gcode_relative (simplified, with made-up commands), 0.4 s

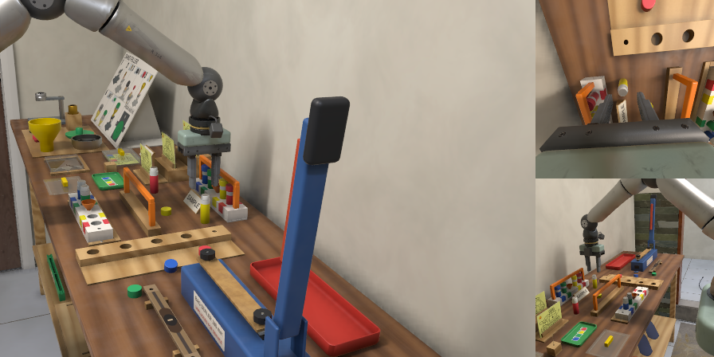R 642 -116 102, 0 0 -100, -100 0 0, 43. Base. Camera 191 -1245 537, 45 83 -33, 88 -47 5

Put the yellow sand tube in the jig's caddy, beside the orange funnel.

G91 G1 X2.7 Y-0.9 Z-1.9
